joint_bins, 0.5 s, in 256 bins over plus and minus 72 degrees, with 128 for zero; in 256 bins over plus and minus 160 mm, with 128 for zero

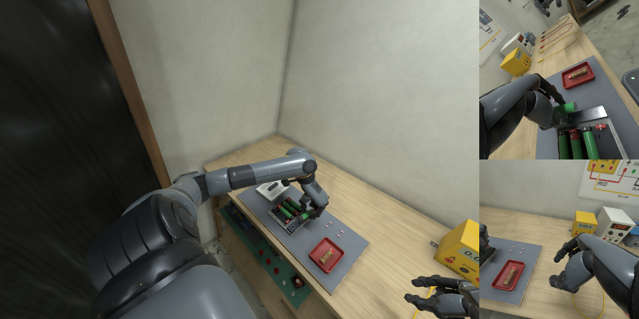R joints 70 78 -75 126 -124 49 -81, 481 -68 190, 0 47 -88, 98 -16 -9, 16, tips 17 24 123, 25 69 125, 6 44 75, -13 40 67. L joints 23 50 -23 101 80 -76 -42, 543 228 88, -5 4 -100, -29 95 6, 4, tips 16 -32 123, 25 -61 126, 6 -45 64, -14 -43 56. Torso joints 707. Base. Camera 102 69 654, 47 62 -62, 80 -60 0

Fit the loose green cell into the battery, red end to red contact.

128 128 128 128 128 128 128 41 128 128 128 128 128 128 128 128 128 128 128 128 142 129 121 111 148 94 66 0 128 128 128 128 128 128 128 128 128 128 128 128 128 128 128 128
